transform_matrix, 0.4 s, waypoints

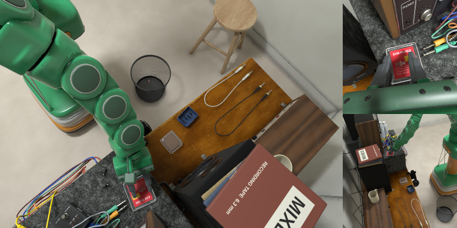R 805 -32 892, 64 -27 -72, -36 -93 3, 35. Camera 803 -12 1568, -16 27 -95, 65 75 11
matrix: 0.676 -0.357 0.645 0.805 -0.235 -0.934 -0.270 -0.032 0.698 0.031 -0.715 0.892; gripper: 0.035

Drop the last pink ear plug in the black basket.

matrix: 0.674 -0.360 0.645 0.810 -0.234 -0.932 -0.276 -0.034 0.701 0.035 -0.712 0.877; gripper: 0.028
